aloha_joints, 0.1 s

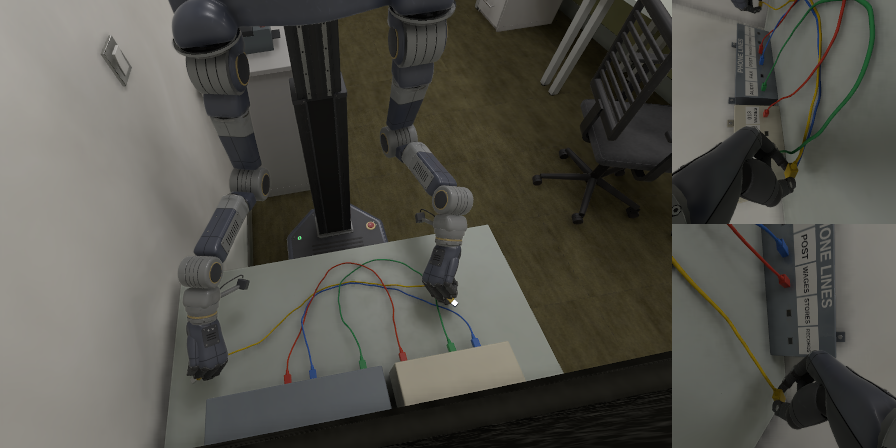R joints 17 17 0 83 6 -47 -62, 584 -374 55, 31 -57 -76, 88 47 0, 3, tips 15 35 125, 16 60 126, 7 45 63, -10 43 56, -22 41 51. L joints 2 1 5 99 24 -52 -86, 522 216 54, 56 35 -75, -53 85 0, 3, tips 15 -34 124, 16 -58 126, 6 -45 63, -10 -42 57, -22 -41 51. Torso joints 627. Base. Camera 739 -53 812, -53 4 -84, 17 98 -6
[0.041, 0.012, 0.088, 1.735, 0.426, -0.901, -1.504, 0.03, 0.015, -0.034, 0.124, 0.016, -0.058, 0.126, 0.006, -0.045, 0.063, -0.010, -0.042, 0.057, -0.022, -0.041, 0.051, 0.303, 0.292, 0.008, 1.441, 0.101, -0.812, -1.085, 0.03, 0.015, 0.035, 0.125, 0.016, 0.060, 0.126, 0.007, 0.045, 0.063, -0.010, 0.043, 0.056, -0.022, 0.041, 0.051, 0.627, 0.000, 0.000, 0.000]

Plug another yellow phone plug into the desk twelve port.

[0.042, 0.056, 0.087, 1.752, 0.460, -0.984, -1.540, 0.00, 0.017, -0.053, 0.118, 0.019, -0.039, 0.118, 0.006, -0.045, 0.063, -0.010, -0.042, 0.056, -0.021, -0.041, 0.051, 0.373, 0.292, -0.008, 1.488, 0.313, -0.899, -1.334, 0.00, 0.016, 0.044, 0.122, 0.017, 0.051, 0.123, 0.007, 0.045, 0.063, -0.010, 0.042, 0.056, -0.021, 0.041, 0.051, 0.627, 0.000, 0.000, 0.000]
